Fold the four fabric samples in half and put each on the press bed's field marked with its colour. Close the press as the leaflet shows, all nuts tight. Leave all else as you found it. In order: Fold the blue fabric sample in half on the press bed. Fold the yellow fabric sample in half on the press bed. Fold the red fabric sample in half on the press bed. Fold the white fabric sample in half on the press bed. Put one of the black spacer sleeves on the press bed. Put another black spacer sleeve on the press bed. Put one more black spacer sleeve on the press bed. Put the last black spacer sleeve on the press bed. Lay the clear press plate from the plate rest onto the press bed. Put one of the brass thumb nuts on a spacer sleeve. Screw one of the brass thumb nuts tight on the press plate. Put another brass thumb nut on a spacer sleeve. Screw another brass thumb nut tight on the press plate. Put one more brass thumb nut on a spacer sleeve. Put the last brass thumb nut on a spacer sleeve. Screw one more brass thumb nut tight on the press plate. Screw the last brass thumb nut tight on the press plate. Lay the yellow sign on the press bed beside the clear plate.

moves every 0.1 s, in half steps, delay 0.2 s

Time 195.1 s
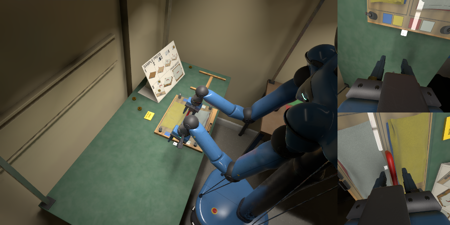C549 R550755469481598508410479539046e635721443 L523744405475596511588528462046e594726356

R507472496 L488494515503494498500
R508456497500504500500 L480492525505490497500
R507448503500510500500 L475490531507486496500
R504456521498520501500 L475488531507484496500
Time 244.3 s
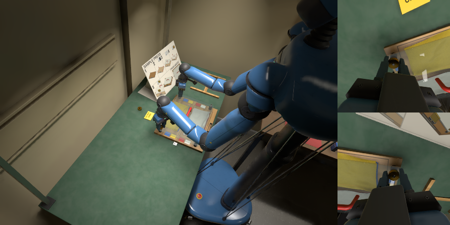C549 R540760520501600499507500600031e608700479 L505759441500600500580500559029e564711387

hold
hold
R500500500500500500493
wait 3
R502500499500518500500
R502500499500550500500
R502500499500570500500
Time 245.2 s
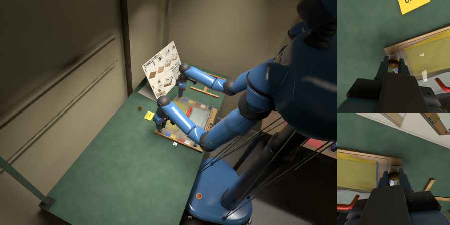C549 R540760520501600499509500600029e608700479 L505759441499600500580500559029e564711387

R502500499500576500500
R502500499500578500500
R500500500500578500500
R500500500500578500500
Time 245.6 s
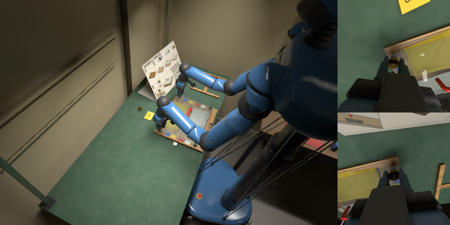C549 R540760520501600499564500577029e608700479 L505759441500600500580500559029e564711387

R500500500500578500500
R500498500500576500500
R502498499500576500500
R502498499500578500500
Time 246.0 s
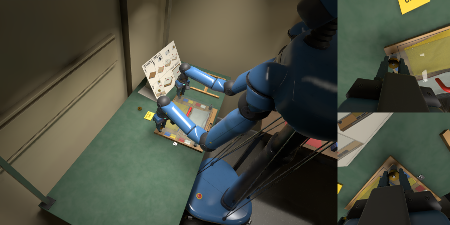C549 R540760520500600499594500535029e609700479 L505759441500600500580500559029e564711387

R500498500500578500500
R500498500500578500500
R500498500500578500500
R500498500500578500500
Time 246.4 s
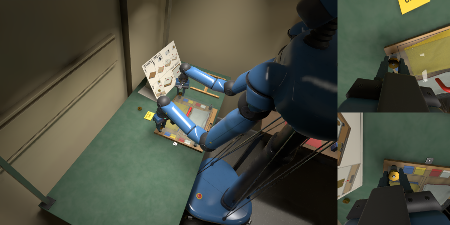C549 R540760520499600499597500476029e609700479 L505759441499600500580500559029e564711387

R500498500500578500500
R500498500500578500500
R500498500500576500500
R502498499500576500500
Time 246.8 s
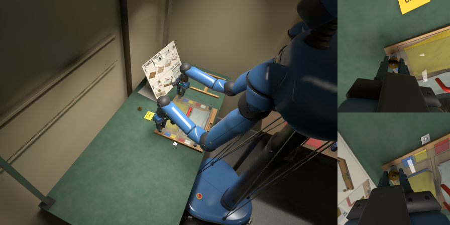C549 R540760520499600499566500425029e609701479 L505759441499600500580500559029e564711387

R502498499500578500500
R502498499500578500500
R502498499500560500500
R502498499500528500500
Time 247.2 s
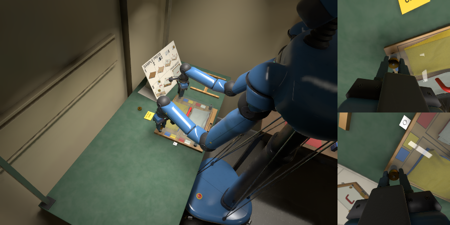C549 R540760520499600500513500401029e609701479 L505759441500600500580500559029e564711387

hold
hold
R502498499500500500516
hold
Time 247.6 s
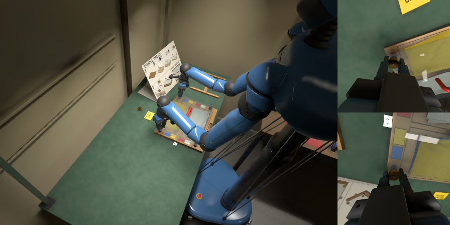C549 R540760520499600500493500400029e609701479 L505759441500600500580500559029e564711387

hold
hold
hold
hold
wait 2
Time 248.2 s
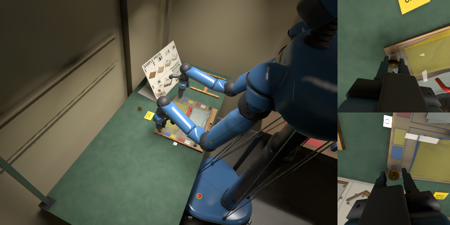C549 R540760520499600500493500400045e609701479 L505759441500600500580500559029e564711387

R500500500500476500500
R500500500500432500500
R500498500500404500500
R502498499500396500500
R502498499500394500500
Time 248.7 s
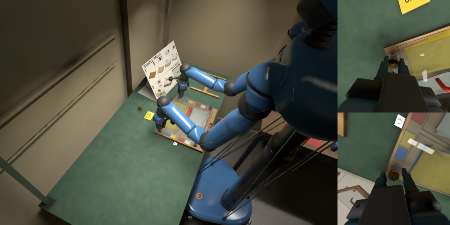C549 R540760520499600500536500407045e609701479 L505759441500600500580500559029e564711387

R502498499500394500500
R500498500500394500500
R501498502500394500500
R503498500500394500500
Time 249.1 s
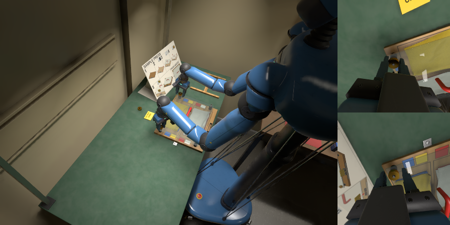C549 R540760520499600499593500463045e609700479 L505759441500600500580500559029e564711387

R502500499500394500500
R502500499500394500500
R502498499500394500500
R502498499499394498500
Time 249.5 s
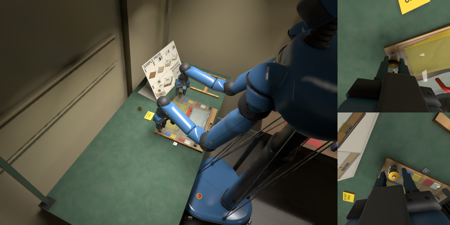C549 R540760520500600499591500542045e608700480 L505759441500600500580500559029e564711387

R502500499499394498500
R502500499500394500500
R502498499501404502500
R502498499500444500500
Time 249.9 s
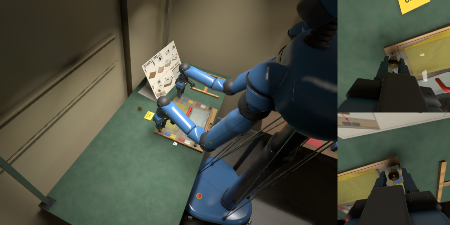C549 R540760520502600499523500597045e608700480 L505759441500600500580500559029e564711387

R502500499500482500500
hold
R501498502500500500500
R501498502
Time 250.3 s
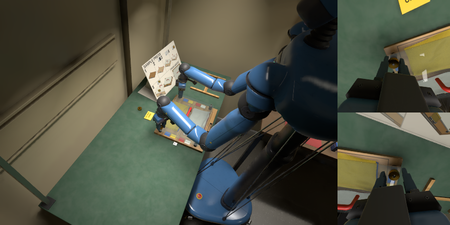C549 R540760520502600500507500600045e608700479 L505759441500600500580500559029e564711387

hold
hold
R502498499500500500493
hold
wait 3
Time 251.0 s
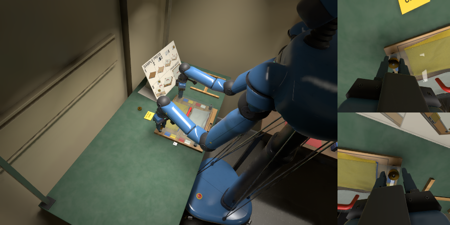C549 R540760520502600499507500600045e608700479 L505759441500600500580500559029e564711387

R500500500500500500493
hold
R502498499500500500493
R502498499
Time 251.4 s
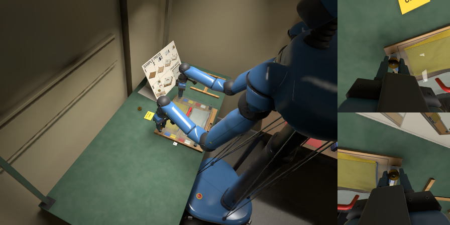C549 R540760520502600499507501600031e608700480 L505759441500600500580500559029e564711387

hold
hold
R500498500500500500493
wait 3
R502498499500508500500
R502498499500536500500
R502498499500564500500
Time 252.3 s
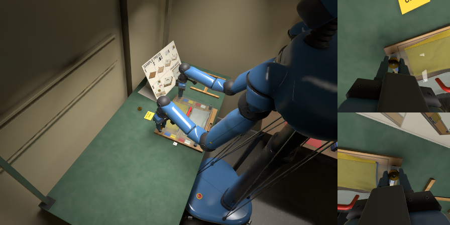C549 R540760520502600499507501600029e608700480 L505759441500600500580500559029e564711387

R502498499500576500500
R500498500500578500500
R500498500500578500500
R500498500500578500500
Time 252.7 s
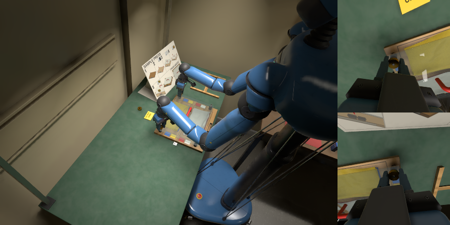C549 R540760520501600498553501585029e608700480 L505759441500600500580500559029e564711387

R500498500500578500500
R500498500500578500500
R500498500502578499500
R500498500502578499500
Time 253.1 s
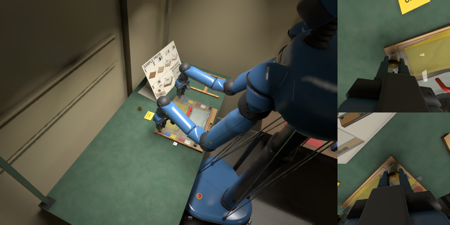C549 R540760520500600498594501533029e608700480 L505759441500600500580500559029e564711387

R502498499501578502500
R502498499501576502500
R502498499500576500500
R502498499500578500500
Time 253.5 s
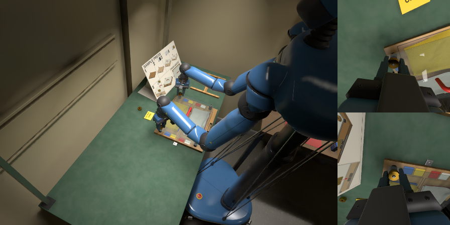C549 R540760520499600499598501481029e609700479 L505759441500600500580500559029e564711387

R500498500500578500500
R500498500500578500500
R502498499500578500500
R502498499500578500500
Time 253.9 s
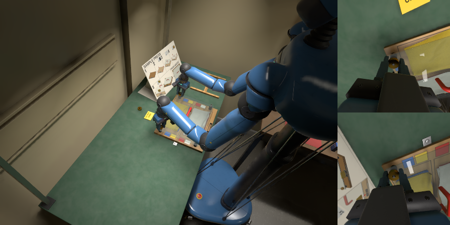C549 R540760520498600499566500424029e609701479 L505759441500600500580500559029e564711387

R502498499500578500500
R502498499500578500500
R502498499500570500500
R502498499500540500500
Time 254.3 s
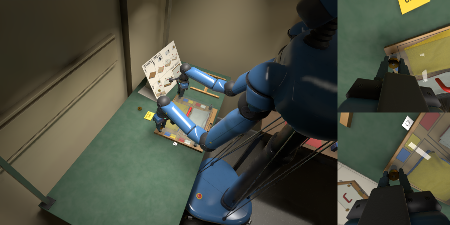C549 R540760520498600500519500402029e610701479 L505759441500600500580500559029e564711387

R502498499500512500500
hold
hold
R502498499500500500516
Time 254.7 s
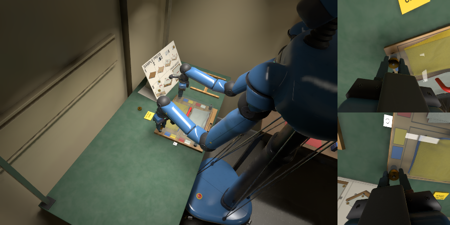C549 R540760520498600501493500400029e610701479 L505759441500600500580500559029e564711387

hold
hold
hold
hold
hold
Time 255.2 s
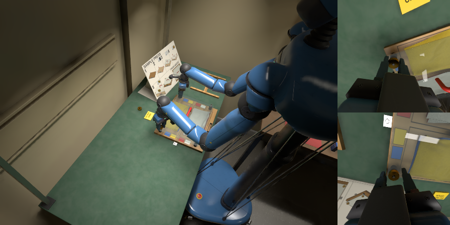C549 R540760520498600501493500400045e610701479 L505759441500600500580500559029e564711387

hold
hold
R502500499499500498500
R502500499499500496500
R500498500
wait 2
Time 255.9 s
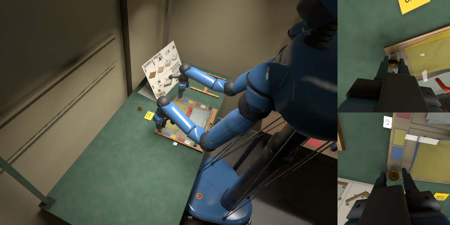C549 R540760520500600500493500400045e608700479 L505759441500600500580500559029e564711387

R503498500500492500500
R503498500500454500500
R502500499500416500500
R502500499500398500500
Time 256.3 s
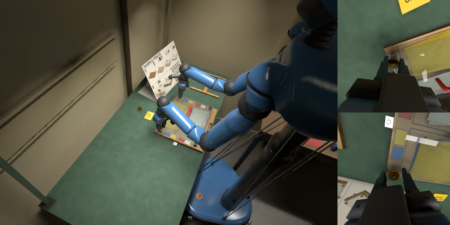C549 R540760520500600500509500400045e609700479 L505759441500600500580500559029e564711387

R500498500498394501500
R500498500498394501500
R500498500500394500500
R502500499500394500500
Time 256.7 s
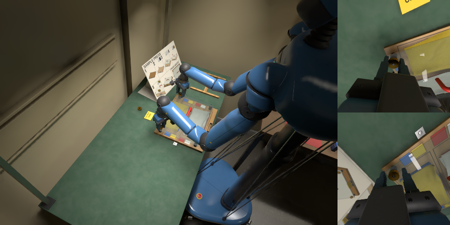C549 R540760520500600500583500445045e609700479 L505759441500600500580500559029e564711387

R502498499500394500500
R500498500500394500500
R500498500500394500500
R502500499500394500500
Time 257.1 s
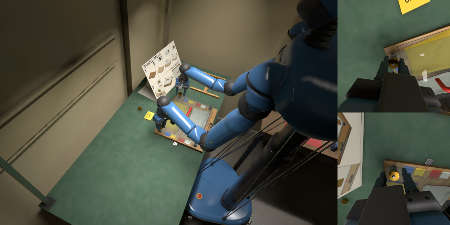C549 R540760520500600500597500523045e609700479 L505759441500600500580500559029e564711387

R502500499500394500500
R500498500500394500500
R500498500500394500500
R502500499500396500500
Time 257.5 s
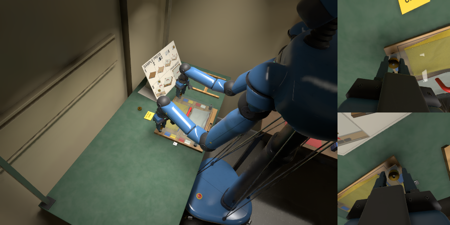C549 R540760520500600500550500587045e609700479 L505759441500600500580500559029e564711387

R502500499500422500500
R502498499500466500500
hold
hold
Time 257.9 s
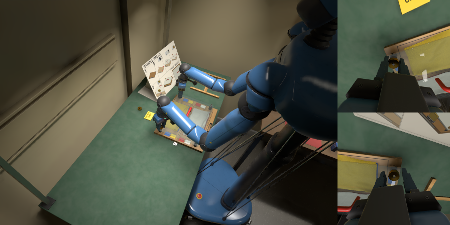C549 R540760520500600500507500600045e609700479 L505759441500600500580500559029e564711387

hold
R500500500500500500493
hold
R502498499
hold
R502498499500500500493
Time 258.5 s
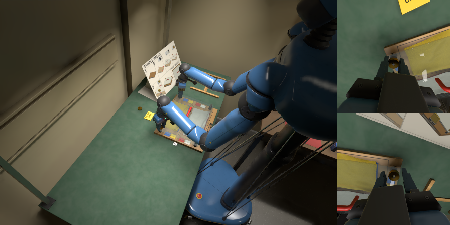C549 R540760520500600500507500600038e609700479 L505759441500600500580500559029e564711387

hold
R500498500500500500493
hold
hold
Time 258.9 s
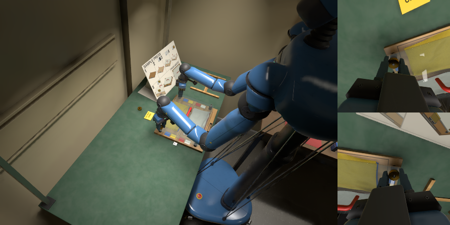C549 R540760520500600500507500600030e609700479 L505759441500600500580500559029e564711387

hold
R500500500500500500493
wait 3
R502500499500508500500
R502500499501536502500
R502500499501564502500
